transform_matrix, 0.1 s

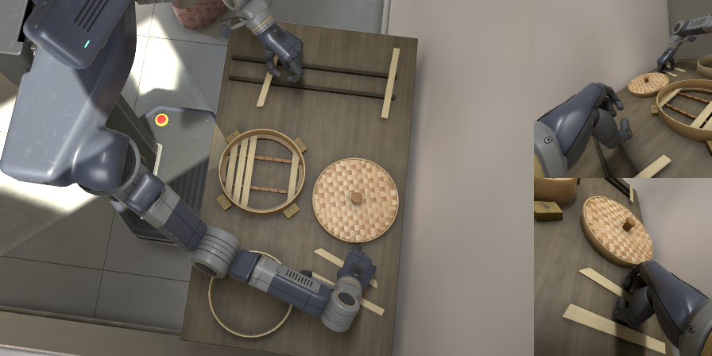R 599 -300 -3, 0 0 -100, 38 93 0, 11, tips 17 29 106, 18 66 107, 6 43 74, -10 40 66, -21 39 60. L 379 121 137, 20 -47 -86, -87 32 -37, 8, tips 18 -30 106, 18 -64 108, 6 -43 74, -10 -40 66, -21 -39 60. Base. Camera 425 -422 1463, -4 21 -98, 99 14 -1
right matrix: -0.925 0.380 0.005 0.599 0.380 0.925 0.003 -0.300 -0.003 0.005 -1.000 -0.003; gripper: 0.011; thumb: 0.017 0.029 0.106; index: 0.018 0.066 0.107; middle: 0.006 0.043 0.074; ring: -0.010 0.040 0.066; little: -0.021 0.039 0.060
left matrix: -0.453 -0.870 0.196 0.379 -0.822 0.322 -0.470 0.121 0.346 -0.374 -0.861 0.137; gripper: 0.008; thumb: 0.018 -0.030 0.106; index: 0.018 -0.064 0.108; middle: 0.006 -0.043 0.074; ring: -0.010 -0.040 0.066; little: -0.021 -0.039 0.060
base: 0.000 0.000 0.000

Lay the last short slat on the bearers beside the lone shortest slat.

right matrix: -0.925 0.380 0.005 0.599 0.380 0.925 0.003 -0.300 -0.004 0.005 -1.000 -0.003; gripper: 0.005; thumb: 0.017 0.033 0.106; index: 0.018 0.062 0.107; ring: -0.010 0.041 0.066
left thumb: 0.018 -0.030 0.107
